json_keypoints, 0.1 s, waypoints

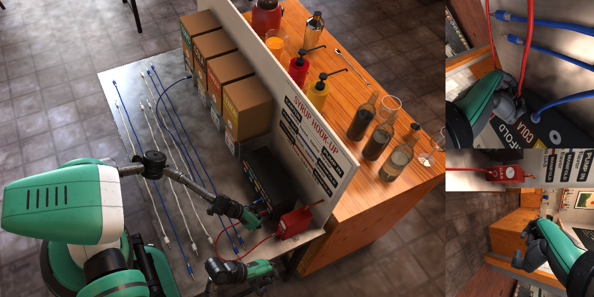R 498 -343 1014, 29 -67 -68, 92 40 0, 16, tips 17 25 106, 17 69 108, 6 43 74, -10 40 66, -21 39 59. L 629 -58 849, 84 24 -48, 1 89 46, 0, tips 18 -35 107, 19 -56 108, 7 -44 65, -9 -40 58, -21 -40 52. Base. Camera 252 -525 2192, 23 51 -83, 91 -42 0
{"right": {"points": [463.1, -262.8, 1096.3, 482.0, -350.3, 1014.4, 514.6, -335.9, 1014.3], "thumb": [16.8, 25.3, 106.4], "index": [17.0, 68.6, 107.8], "middle": [5.8, 43.4, 73.9], "ring": [-10.1, 40.1, 66.1], "little": [-21.4, 39.1, 59.3]}, "left": {"points": [528.2, -86.3, 906.8, 629.4, -48.7, 853.4, 629.1, -66.4, 844.1], "thumb": [17.8, -34.9, 106.7], "index": [19.0, -55.7, 108.5], "middle": [6.6, -44.0, 64.6], "ring": [-9.5, -40.5, 57.9], "little": [-21.0, -39.8, 52.4]}, "base": [0.0, 0.0, 0.000]}

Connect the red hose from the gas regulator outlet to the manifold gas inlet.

{"right": {"points": [463.8, -262.8, 1095.6, 483.0, -350.4, 1013.9, 516.1, -335.6, 1013.8], "thumb": [16.5, 25.2, 106.4], "index": [16.6, 69.5, 107.6], "middle": [5.7, 43.5, 74.0], "ring": [-10.2, 40.0, 65.5], "little": [-20.9, 39.0, 59.1]}, "left": {"points": [537.1, -85.0, 907.8, 638.0, -47.0, 854.1, 637.7, -64.8, 844.8], "thumb": [21.0, -56.3, 92.3], "index": [23.7, -33.0, 91.5], "middle": [6.6, -45.0, 62.6], "ring": [-9.5, -40.8, 57.6], "little": [-20.6, -40.0, 52.1]}, "base": [0.2, 0.0, 0.000]}
